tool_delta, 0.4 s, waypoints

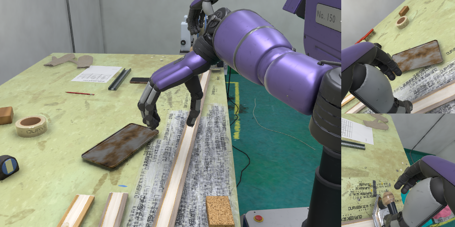R 167 394 1946, 1 100 -6, -71 4 71, 87, tips 27 26 218, 37 138 219, 6 139 219, -22 140 213, -48 143 191. L 3 480 992, -1 100 0, 99 1 -12, 85, tips 26 -27 218, 37 -138 219, 7 -139 219, -22 -140 213, -48 -144 191. Camera 636, -1 42 91, 100 1 0

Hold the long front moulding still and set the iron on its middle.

R450495509502501551501t500499500i499501500m501500500r500500500l500500500 L408520558499500508503t500501500i500499500m500500500r500500500l500500500
